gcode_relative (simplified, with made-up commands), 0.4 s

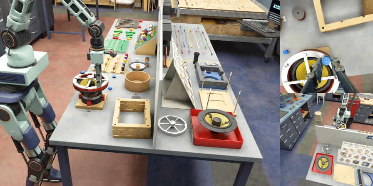R 459 -54 170, 0 0 -100, 14 -99 0, 23. Base. Camera 757 -1196 831, -6 85 -53, 99 10 4

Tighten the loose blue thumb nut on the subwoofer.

G91 G1 X-1.3 Y-3.8 Z-1.0 A-0.5 B0.2 C1.1 S13.5
